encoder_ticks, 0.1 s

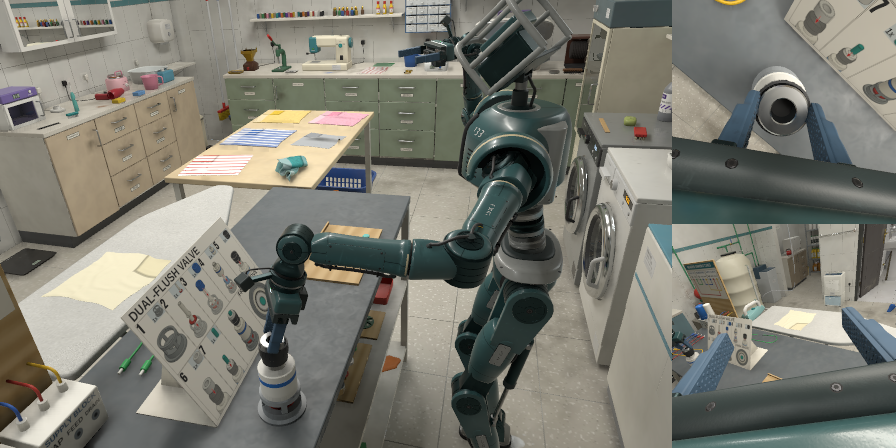R joints 41 67 30 135 -84 74 22, 339 -267 572, 84 55 -7, 55 -84 3, 110. L joints 54 76 -45 73 -108 80 23, 480 618 190, 28 16 -95, 51 -86 0, 48. Torso joints 478. Base. Camera 125 1288 817, 26 -85 -46, -96 -27 -6
2516,2814,2389,3581,1097,2888,2303,110,2664,2916,1537,2875,821,2954,2313,48,478,0,0,2048

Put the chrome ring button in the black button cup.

2516,2814,2389,3581,1097,2888,2303,110,2662,2919,1537,2879,823,2954,2316,71,478,0,0,2048
